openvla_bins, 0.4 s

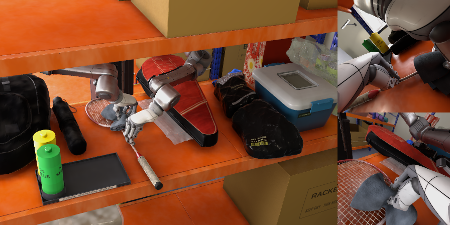R -193 13 1823, -16 73 67, 80 -30 52, 10, tips 15 27 134, 25 52 135, 7 54 136, -11 51 130. L -154 108 1705, -29 87 40, 79 -2 62, 0, tips 18 -46 134, 25 -55 136, 7 -55 136, -11 -51 131. Base. Camera 1064, 5 -83 -55

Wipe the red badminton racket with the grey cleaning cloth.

116 134 117 127 131 128 0 128 128 128 128 128 128 128 128 128 128 128 128 128 128 128 128 128 128 0 128 128 128 128 128 128 128 128 128 128 128 128 128 128 128
